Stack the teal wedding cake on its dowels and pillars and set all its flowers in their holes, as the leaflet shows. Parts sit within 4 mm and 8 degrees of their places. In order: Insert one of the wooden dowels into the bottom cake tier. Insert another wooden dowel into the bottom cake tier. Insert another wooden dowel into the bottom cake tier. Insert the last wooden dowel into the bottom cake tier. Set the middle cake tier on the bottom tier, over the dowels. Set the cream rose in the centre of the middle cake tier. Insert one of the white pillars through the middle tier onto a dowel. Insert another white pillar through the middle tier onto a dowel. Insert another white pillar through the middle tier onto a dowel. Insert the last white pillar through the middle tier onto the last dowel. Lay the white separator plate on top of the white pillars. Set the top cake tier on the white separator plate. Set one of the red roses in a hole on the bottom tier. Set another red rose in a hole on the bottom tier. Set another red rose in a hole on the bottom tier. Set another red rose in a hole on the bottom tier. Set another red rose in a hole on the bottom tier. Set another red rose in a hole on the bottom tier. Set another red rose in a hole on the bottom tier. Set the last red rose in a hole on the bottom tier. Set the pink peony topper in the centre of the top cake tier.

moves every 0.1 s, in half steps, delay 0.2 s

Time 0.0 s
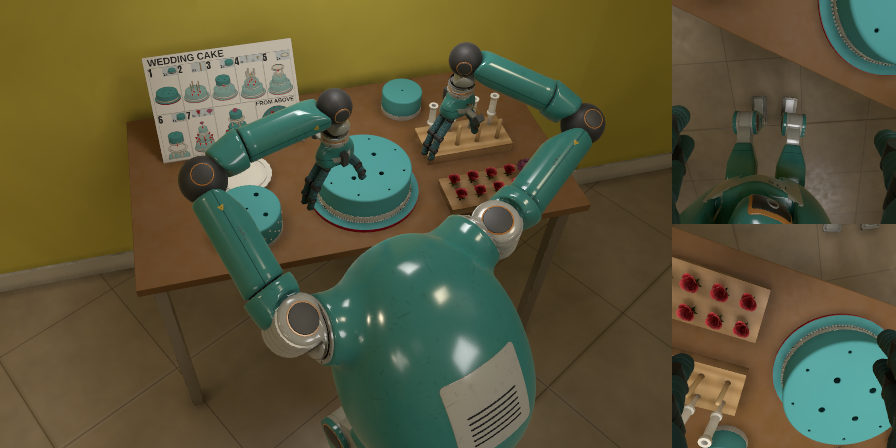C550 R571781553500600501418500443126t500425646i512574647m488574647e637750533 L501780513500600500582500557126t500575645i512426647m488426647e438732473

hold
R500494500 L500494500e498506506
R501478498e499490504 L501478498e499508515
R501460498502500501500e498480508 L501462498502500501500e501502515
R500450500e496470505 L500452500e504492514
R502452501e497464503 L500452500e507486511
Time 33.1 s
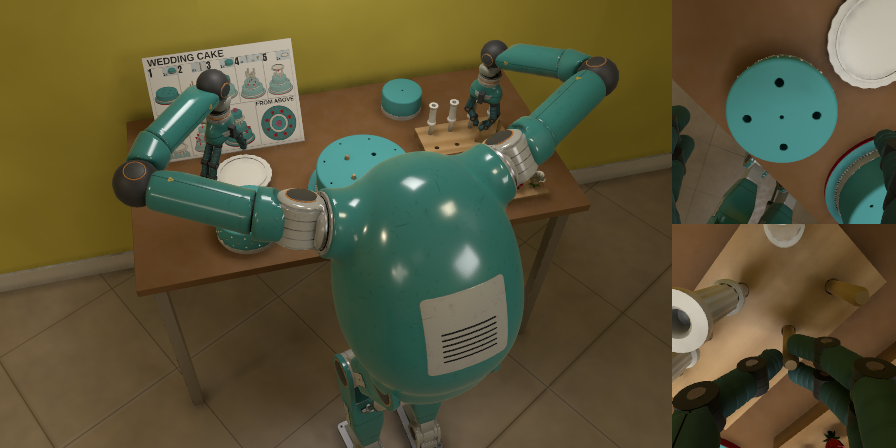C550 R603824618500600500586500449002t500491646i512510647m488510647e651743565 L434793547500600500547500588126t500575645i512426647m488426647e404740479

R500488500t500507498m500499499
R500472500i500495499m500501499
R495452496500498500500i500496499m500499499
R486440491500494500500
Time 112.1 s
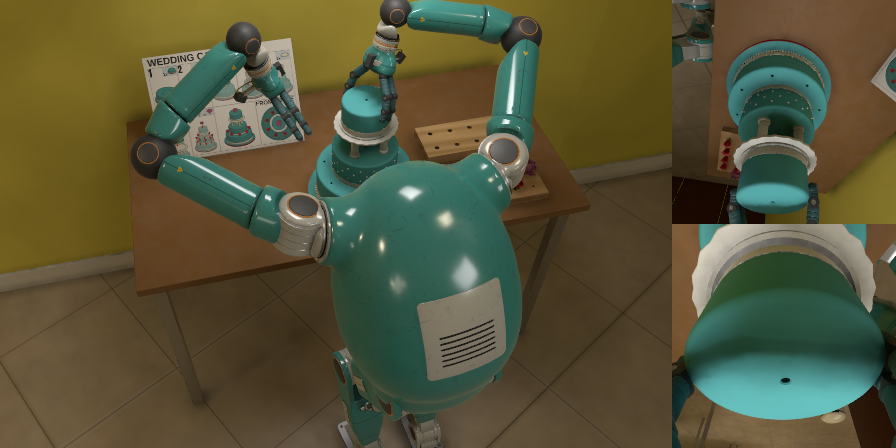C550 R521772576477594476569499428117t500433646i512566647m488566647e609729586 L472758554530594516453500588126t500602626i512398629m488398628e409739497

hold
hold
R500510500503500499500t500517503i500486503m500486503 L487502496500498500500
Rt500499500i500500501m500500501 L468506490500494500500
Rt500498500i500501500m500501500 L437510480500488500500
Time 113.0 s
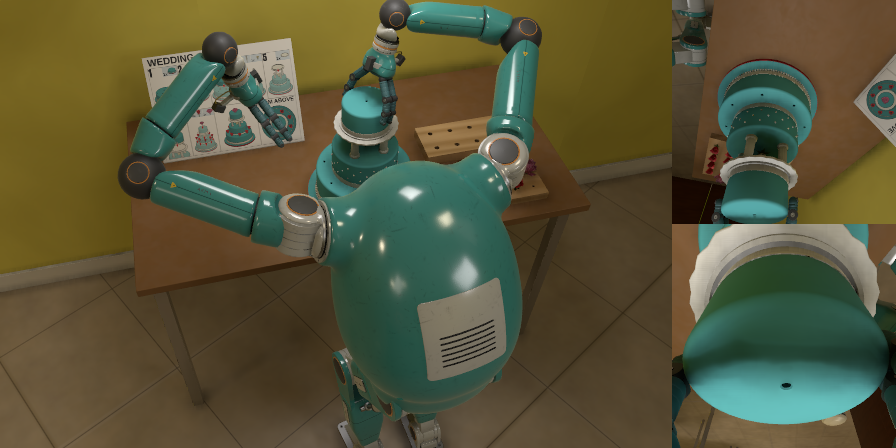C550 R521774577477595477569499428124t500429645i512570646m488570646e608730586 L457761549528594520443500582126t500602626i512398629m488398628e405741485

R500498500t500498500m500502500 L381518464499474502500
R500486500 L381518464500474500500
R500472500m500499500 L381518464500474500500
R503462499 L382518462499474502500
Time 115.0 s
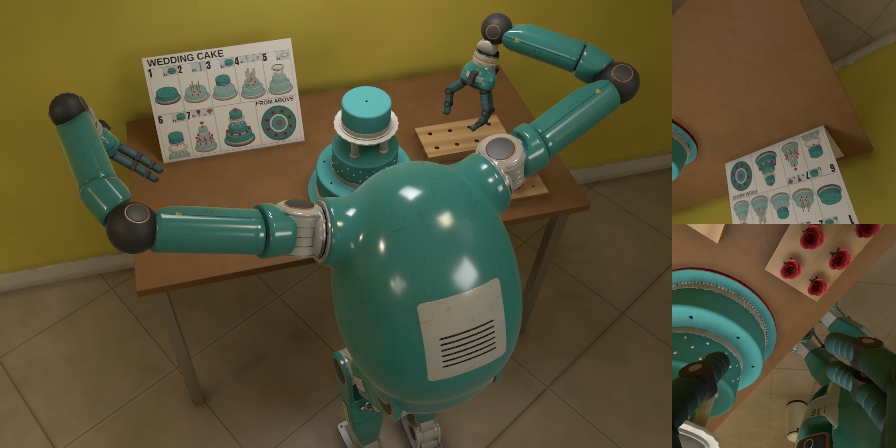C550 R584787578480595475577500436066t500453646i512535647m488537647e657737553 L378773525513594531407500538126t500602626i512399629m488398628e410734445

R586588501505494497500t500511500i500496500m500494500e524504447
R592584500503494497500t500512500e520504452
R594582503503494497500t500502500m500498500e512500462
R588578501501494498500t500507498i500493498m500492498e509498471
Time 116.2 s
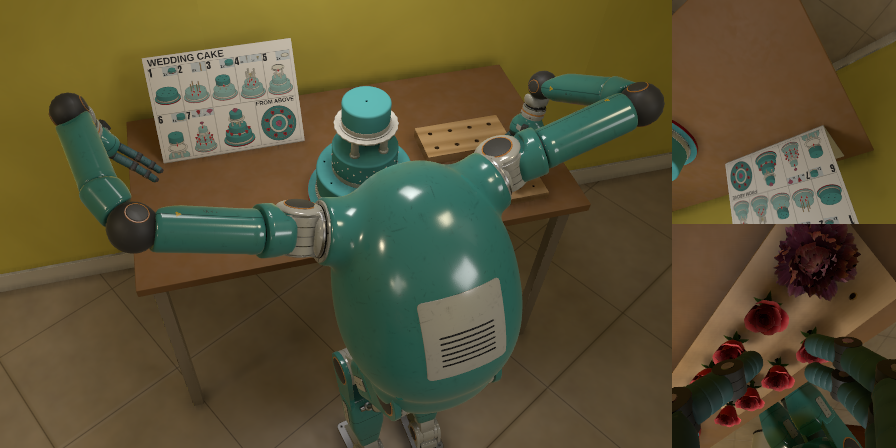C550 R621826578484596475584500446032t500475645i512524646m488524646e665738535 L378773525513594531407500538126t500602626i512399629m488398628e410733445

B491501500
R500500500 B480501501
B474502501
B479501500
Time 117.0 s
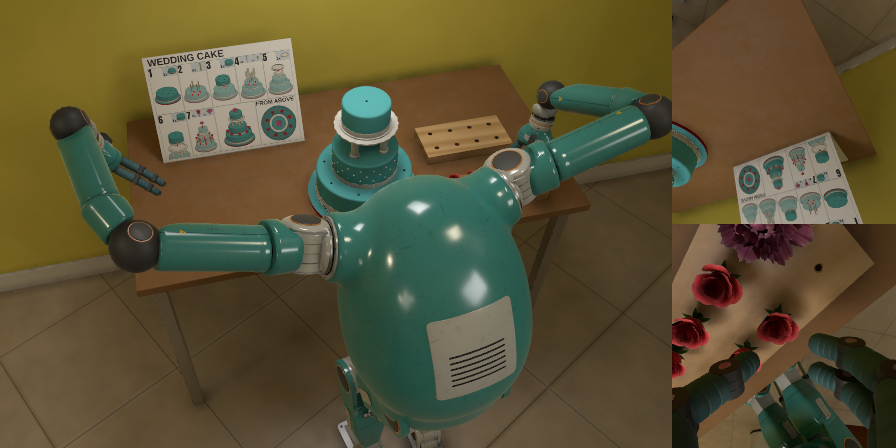C550 R624826569484596476584500446035t500474645i512525646m488525646e669738526 L381773515513594532407500537126t500602626i512399629m488398628e413733435

hold
hold
hold
hold
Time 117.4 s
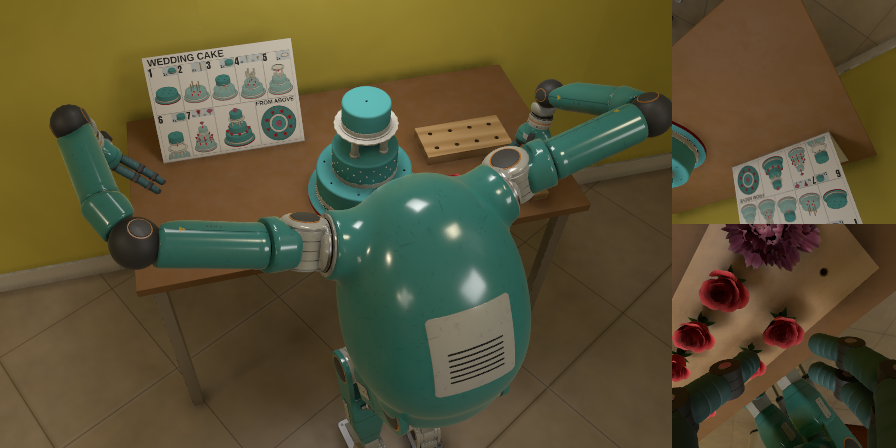C550 R624826570484596475584500446035t500474645i512525646m488525646e668738526 L381773516513594531407500537126t500602626i512399629m488398628e413733436

hold
R500516500
R499534502t500504500i500496500m500497500
R499542504i500495500m500496500
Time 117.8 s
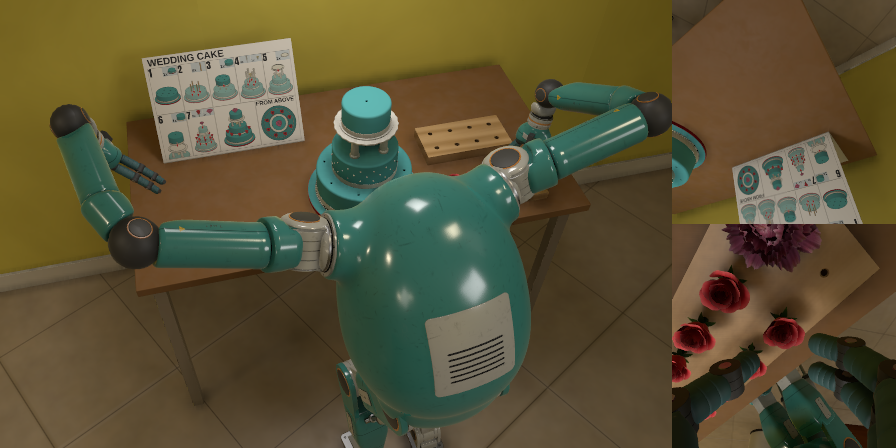C550 R624827570484596475584500446035t500474645i512525646m488525646e668738526 L381773516513594531407500538126t500602626i512399629m488398628e413733436

R499538502500498500500t500504500m500496500
R500522500t500504500i500495500m500496500
Rt500504500i500495500m500496500
R500500500t500502500i500495500m500496500
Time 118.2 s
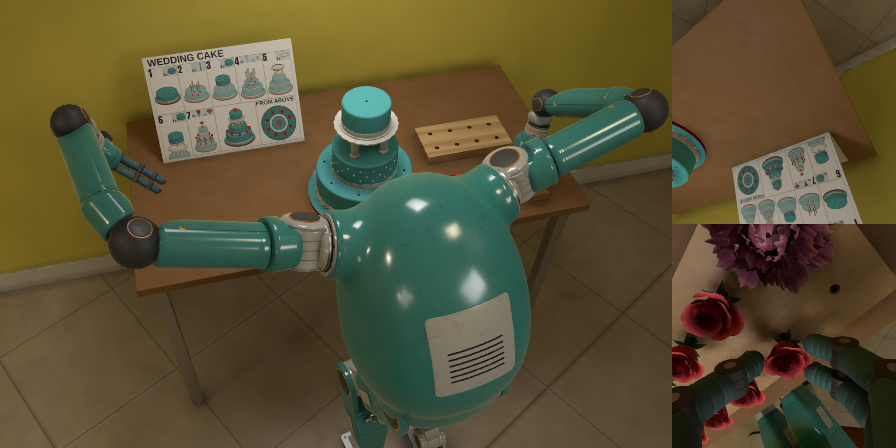C550 R624835570484595475585500447027t500478645i512521646m488522646e667738531 L381773516513594531407500538126t500602626i512399629m488398628e413733436

Ri500499500m500499500
Rt500505498i500497499m500498499
Rt500509497i500495498m500496498
Ri500494498m500494498
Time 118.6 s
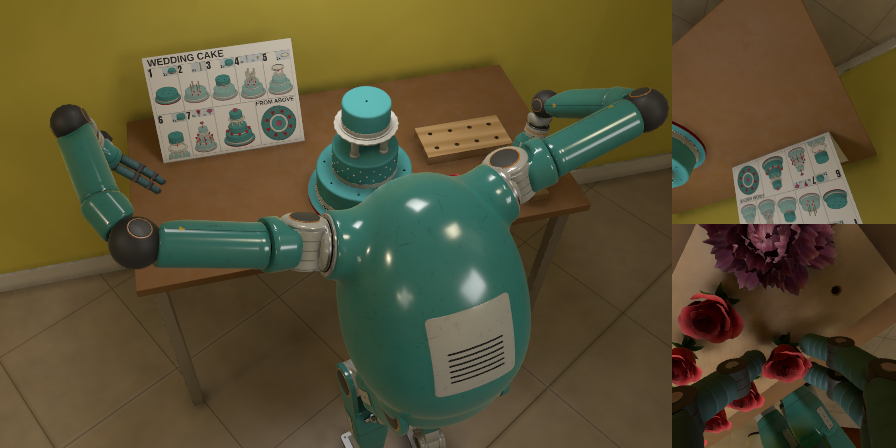C550 R624835570484596475585500447024t500478646i512519647m488520647e667739531 L381773516513594531407500538126t500602626i512399629m488398628e413733436

Rt500509497i500493497
R500498500i500493498
R500484500
R497470501
R489456507
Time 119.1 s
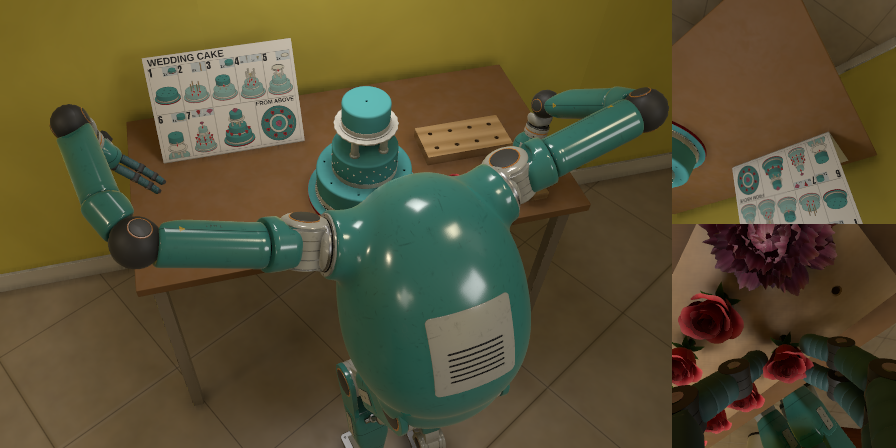C550 R624835570484596475585500447022t500480645i512519646m488520646e667739531 L381773516513594531407500538126t500602626i512399629m488398628e413733436

R476446515500496500500
R454436531500492500500
R430430547500488500500
R414432556500484500500
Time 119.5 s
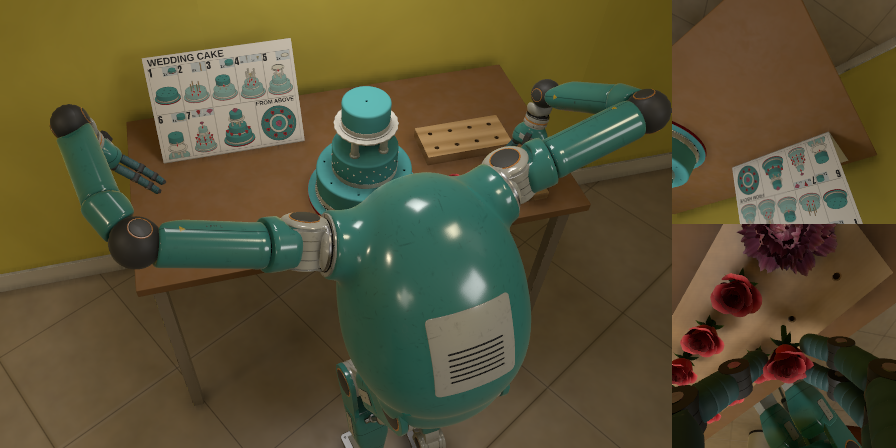C550 R621826572485596475585500448022t500480645i512519647m488520646e667738529 L381773516513594531407500538126t500602626i512399629m488398628e413733436

R408436558500482500500
R401446558499482502500
R395458558499482502500
R389474557497482501500e418504597
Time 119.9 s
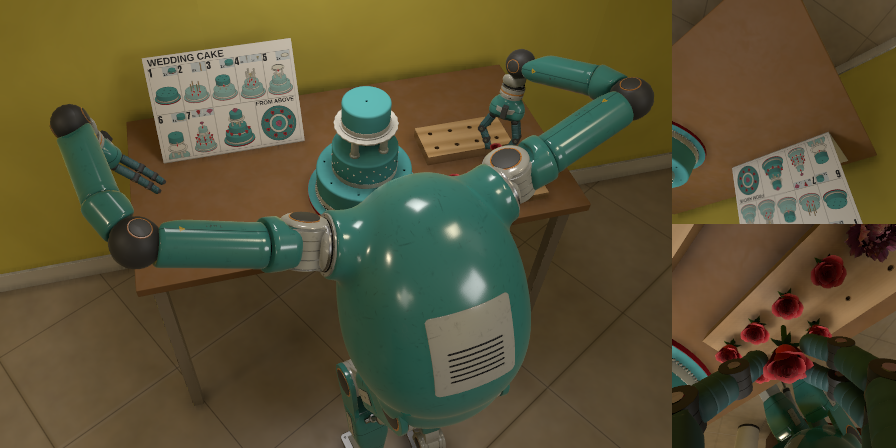C550 R605811583489596474591500458022t500480645i512519647m488520646e661740544 L381773516513594531407500537126t500602626i512399629m488398628e413733436

R384488553497482501500
R382500548499482502500
R380512541497484501500
R379512536499488502500
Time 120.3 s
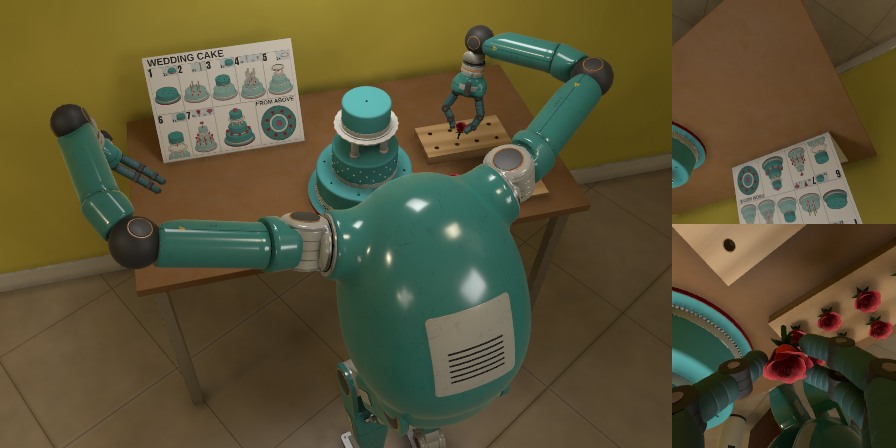C550 R581805595492596472596499471022t500480645i512519647m488520646e644741565 L381773516513594531407500537126t500602626i512399629m488398628e413733436

R377508530501488503500e389510552
R373504522502486501500e383506542
R374502514502484501500e381506531
R384506502502482501500
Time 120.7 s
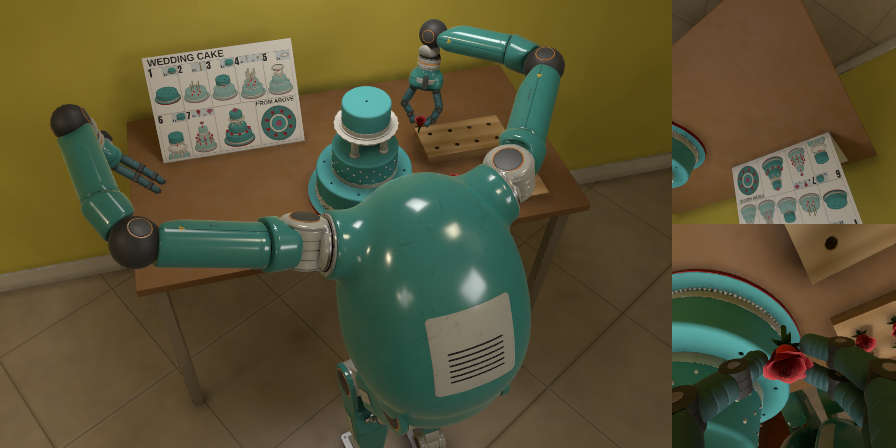C550 R555806603495595470598500481022t500480645i512519647m488520646e620745579 L381773516513594531407500538126t500602626i512399629m488398628e413733436

R399508495502478501500
R429506492504482501500
R460504493502488501500
R482502496
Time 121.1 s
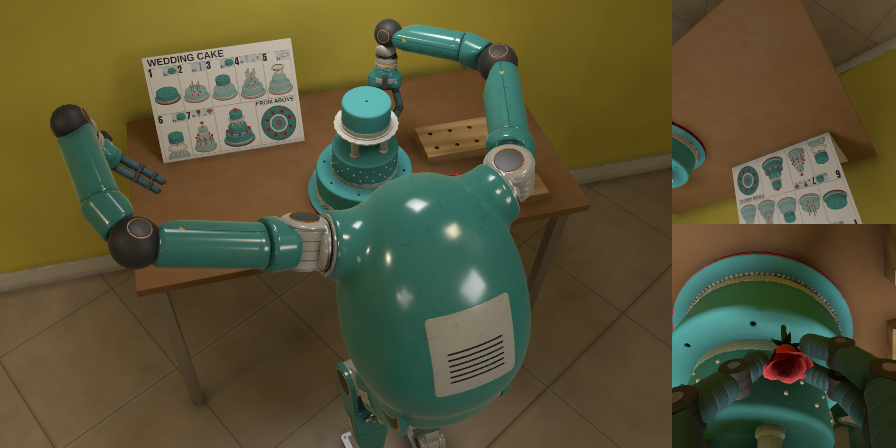C550 R530807605499595470600499496022t500480645i512519647m488520646e595747584 L381773516513594531407500538126t500602626i512399629m488398628e413733436

R490502497499498502500
R494502498501498503500
hold
hold
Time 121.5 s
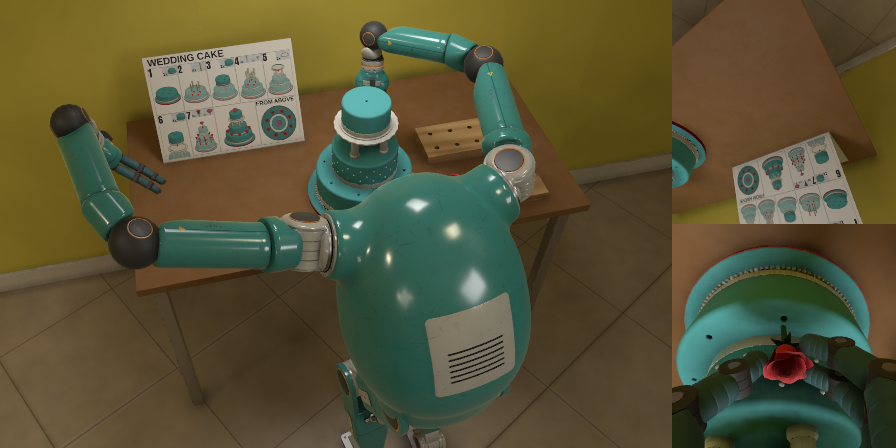C550 R524808603501596471600500501022t500480645i512519647m488520646e589748584 L381773516513594531407500538126t500602626i512399629m488398628e413733436

hold
R501510498498500493500
R501520498495500488500
R500530500
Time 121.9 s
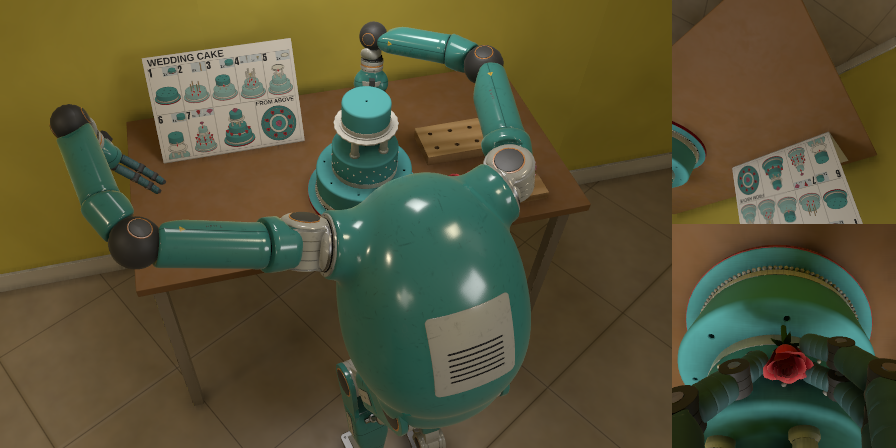C550 R524808603501596471600500502022t500480645i512519647m488520646e589748584 L381773516513594531407500538126t500602626i512399629m488398628e413733436

R500534500
R502532501
R500526500
R500516500
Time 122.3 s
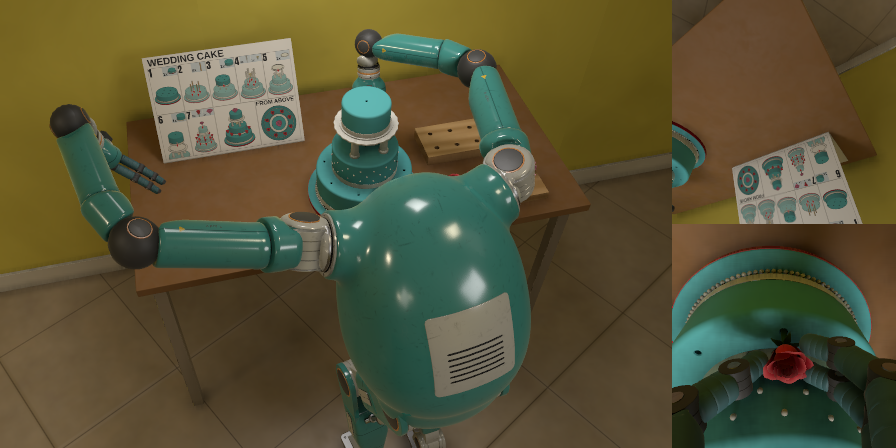C550 R524815603505595469600495502022t500480645i512519647m488520646e586751584 L381773516513594531407500538126t500602626i512399629m488398628e413733436

hold
hold
R500500500t500506498i500494498m500495499
Rt500502500i500498500m500498500
R499498502t500499500i500501500m500501500
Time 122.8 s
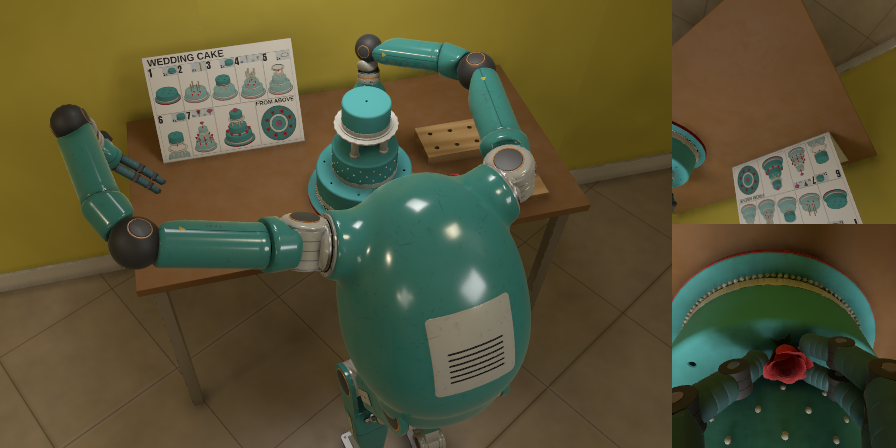C550 R524817603505595469600495502022t500480645i512519647m488520646e586753584 L381773516513594531407500538126t500602626i512399629m488398628e413733436

R499496502t500498500i500502500m500502500
R500486506t500497500i500504500m500504500
R505472512500498500500t500496500i500504500m500504500
R525458519500488500500
R553452524500474500500i500503500
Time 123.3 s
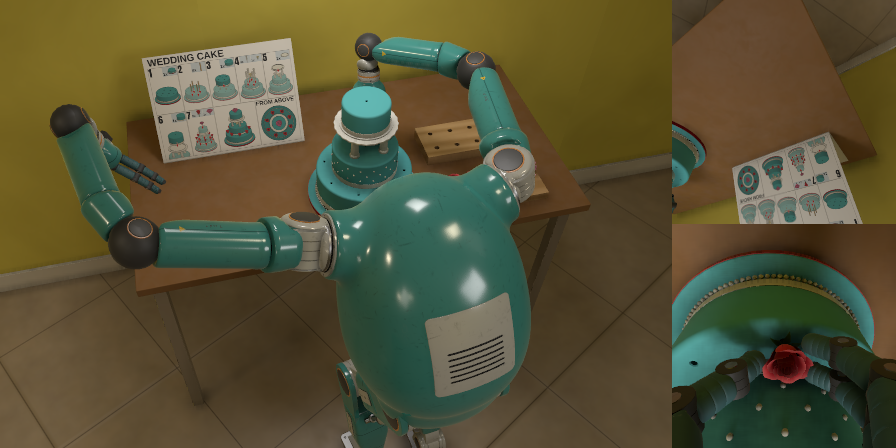C550 R524816604505595469600495502027t500478645i512521647m488522646e586752584 L381773516513594531407500538126t500602626i512399629m488398628e413733436

R585468517501460503500t500499500
R605490500501450503500t500499500
R610510479501446503500e599488492
R604522458501446503500e602486485
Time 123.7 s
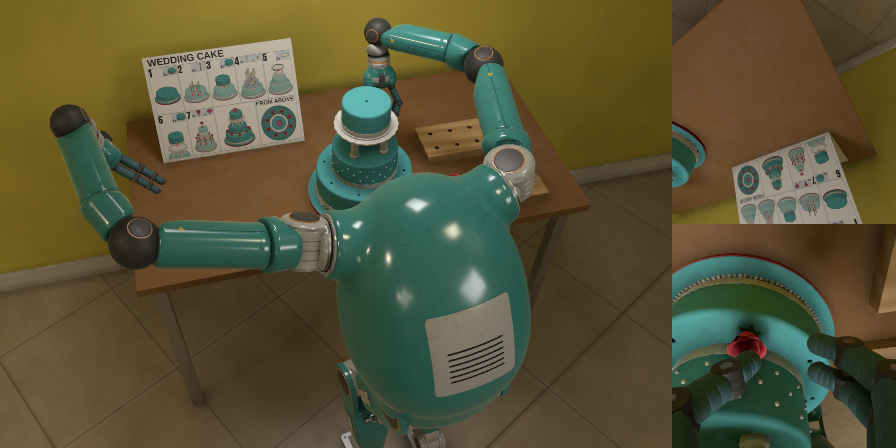C550 R535808608510595471598496520033t500474645i512525647m488525647e592748584 L381773516513594531407500538126t500602626i512399629m488398628e413733436

R594534436500450500500
R583540424500450500500
R578544416499450502500
R572542414499450502500
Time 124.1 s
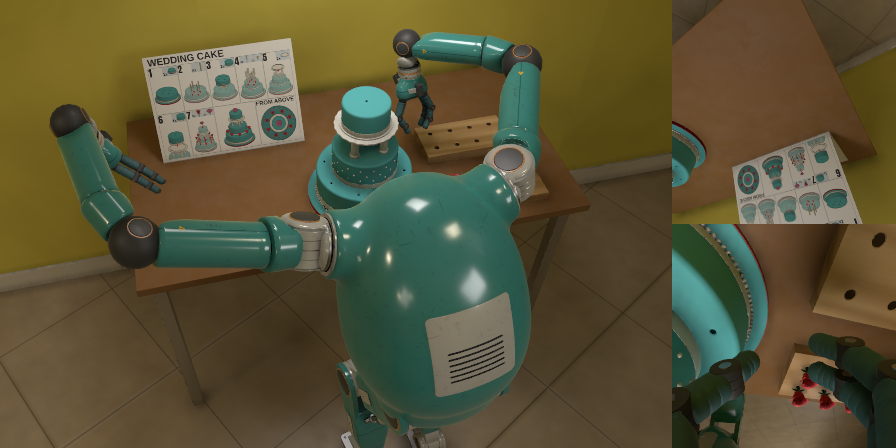C550 R558812600519595477583497556034t500474645i512525647m488525647e614746581 L381773516513594531407500538126t500602626i512399629m488398628e413733436

R564540418499450502500
R558536426497454501500
R541528444498468499500
R526518464498480499500
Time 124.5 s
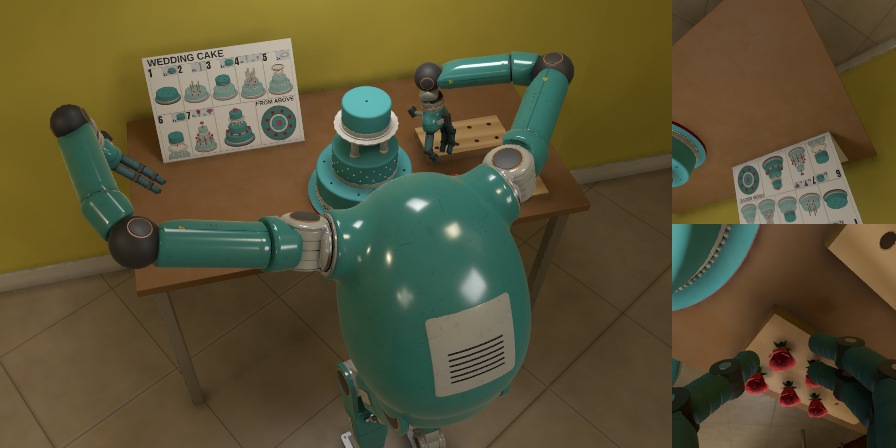C550 R574821582525596485556499583035t500474645i512525647m488525647e631747575 L381773516513594531407500538126t500602626i512399629m488398628e413733436

R511508485e508494494
hold
R500500500500500500500
R500500500
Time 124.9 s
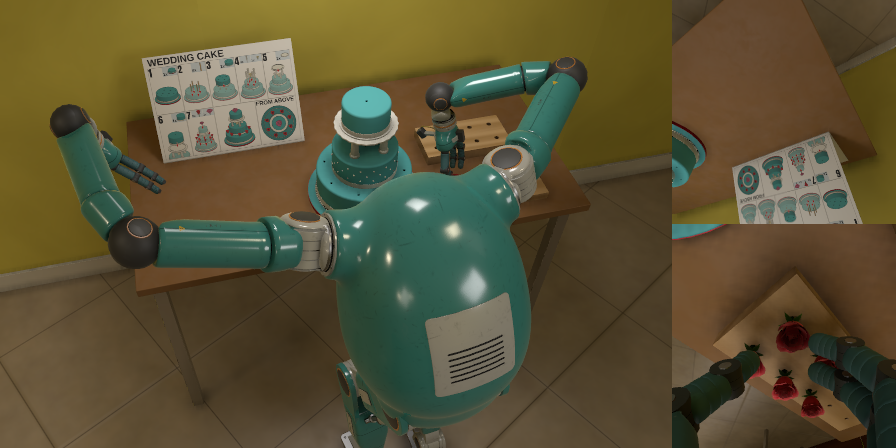C550 R581826573527596488540500592035t500474645i512525647m488525647e636747572 L381773516513594531407500538126t500602626i512399629m488398628e413733436

R500502500
R507516504
R513532506t500504500i500495500m500496500
R511540506t500505500i500494500m500495500
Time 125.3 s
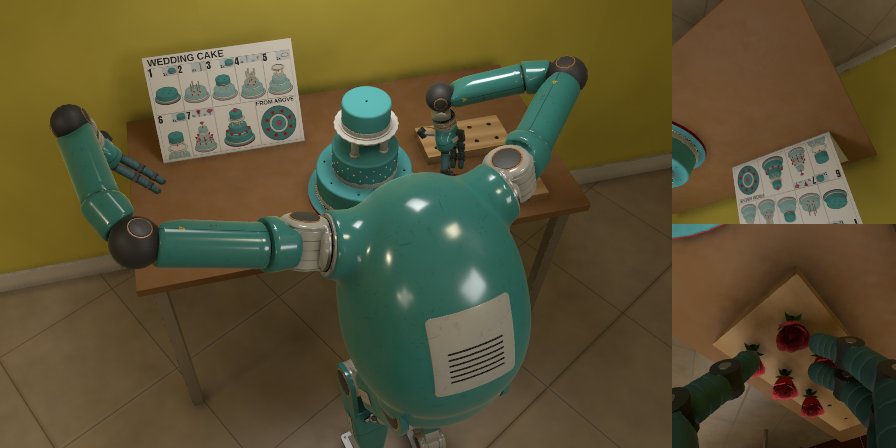C550 R581826573527596488540500592035t500474645i512525647m488525647e636747572 L381773516513594531407500538126t500602626i512399629m488398628e413733436

R505540504i500494500
R502526501t500505500i500494499m500495500
Rt500500501i500494499m500495500
Rt500501500i500499500m500499500
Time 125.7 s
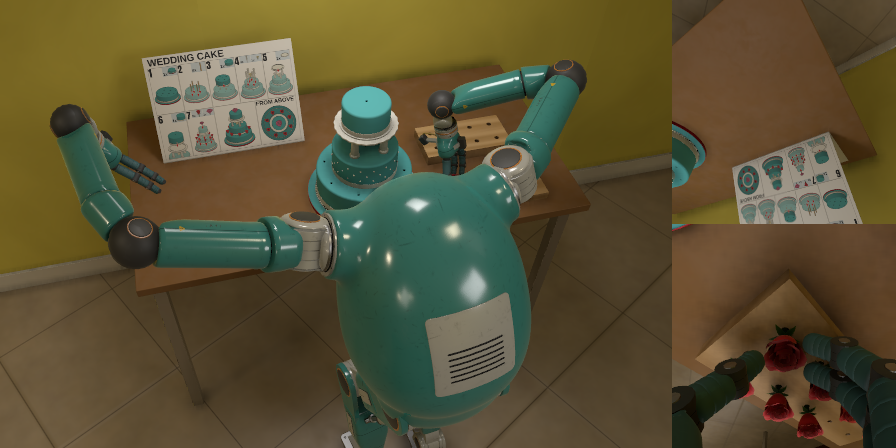C550 R583833574527596488540500592026t500478645i512521647m488521647e636750572 L381773516513594531407500538126t500602626i512399629m488398628e413733436

Rt500504498i500497499m500498499
Rt500509497i500495499m500497499
Rt500510497i500493498m500494498
R500498500
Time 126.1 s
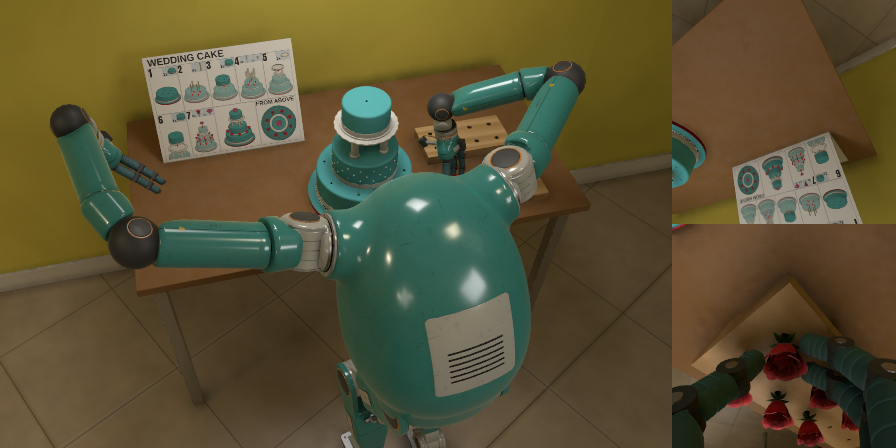C550 R583834574527596488540500592024t500478646i512519647m488519647e636751572 L381773516513594531407500538126t500602626i512399629m488398628e413733436

R500484500i500492497m500493498
R499468502
R491456510500502500500
R476450522500506500500
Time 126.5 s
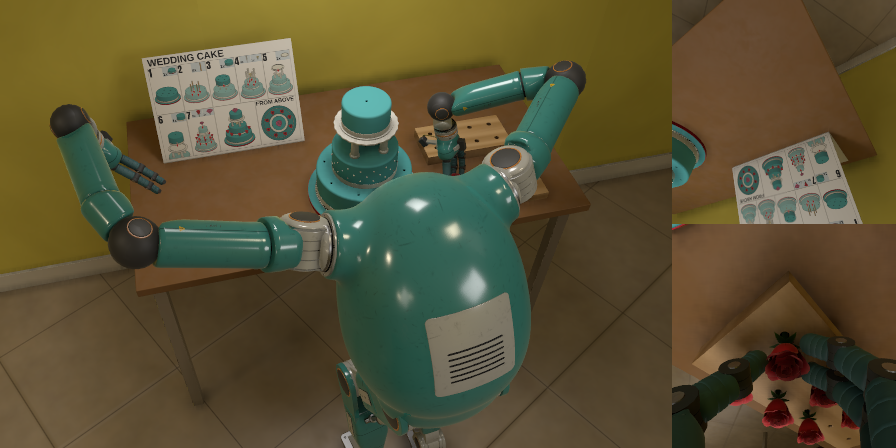C550 R583833574527596488540500592022t500480645i512519647m488519647e637750572 L381773516513594531407500538126t500602626i512399629m488398628e413733436

R452446543501510503500
R431444564503514505500e448480525
R421446575504516508500
R417448580505516510500
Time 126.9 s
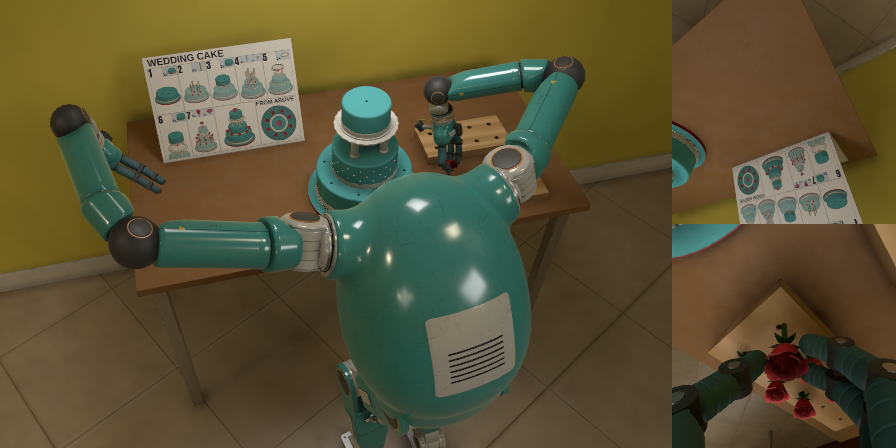C550 R577823580525596488544500590022t500480645i512519647m488519647e634747573 L381773516513594531407500538126t500602626i512399629m488398628e413733436

R415454582508514513500
R411458580510512516500
R405464574510514516500
R397472563509516511500
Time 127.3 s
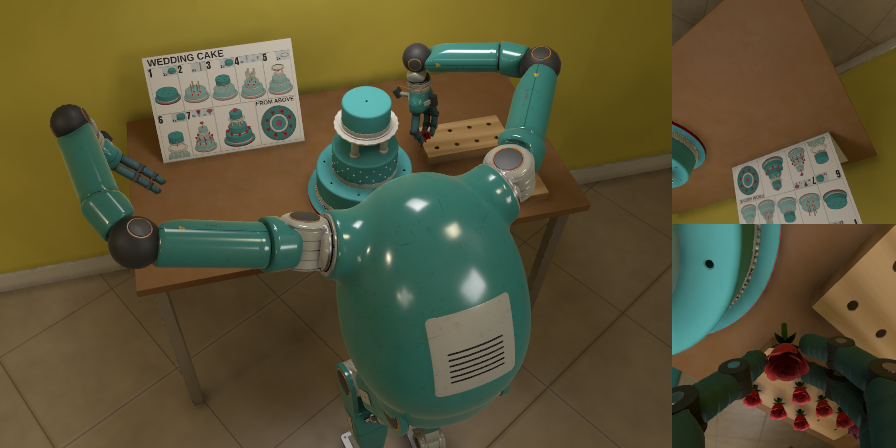C550 R559812597517598489554500584022t500480645i512519647m488519647e620745579 L381773516513594531407500537126t500602626i512399629m488398628e413733436

R387482545503520503500e386496516
R378490526497526495500
R381498504491526489500
R389504485485522487500
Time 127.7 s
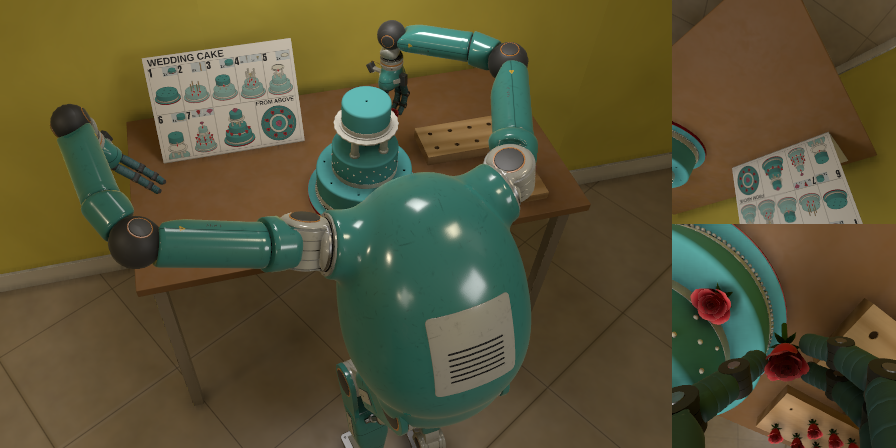C550 R536805610509599492564501577022t500480645i512519647m488519647e599745583 L381773516513594531407500538126t500602626i512399629m488398628e413733436

R400512464485512487500
R413516444489498488500
R441514447494490494500
R470510463497488497500
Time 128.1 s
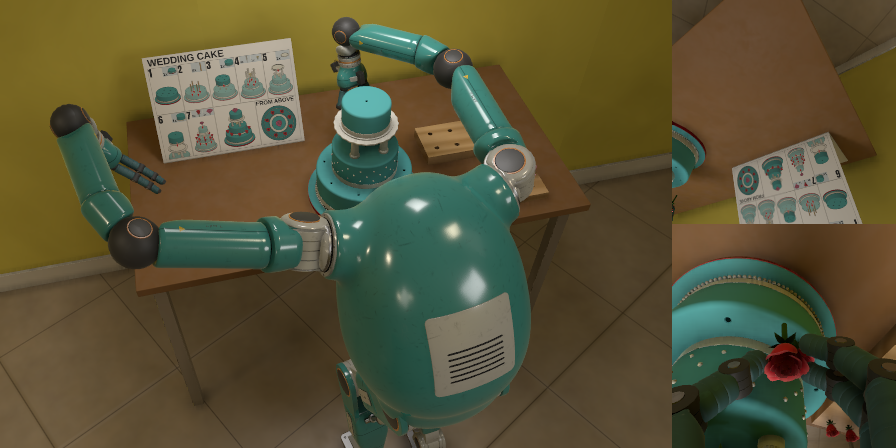C550 R512805607516597481575500566022t500480645i512519647m488519647e568749580 L381773516513594531407500537126t500602626i512399629m488398628e413733436

R490506480500492500500
R495504488500494500500
hold
R499500497
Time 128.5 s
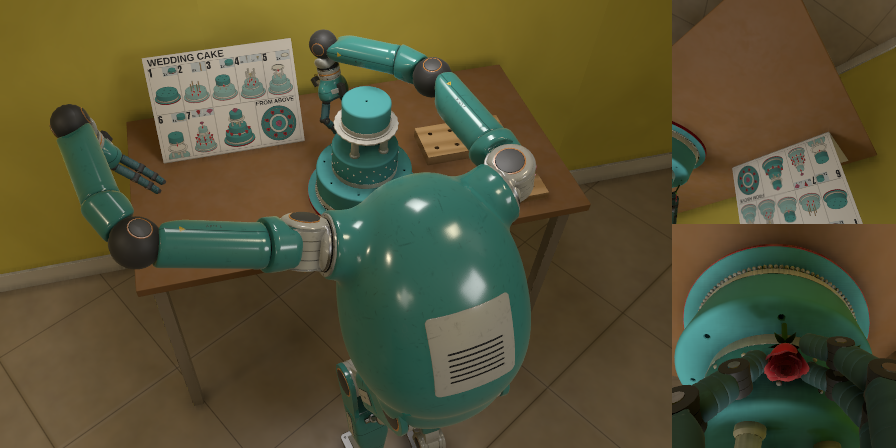C550 R504808598521596480570500571022t500480645i512519647m488519647e559751577 L381773516513594531407500538126t500602626i512399629m488398628e413733436

hold
hold
R499510504497500495500
R499522504495500490500
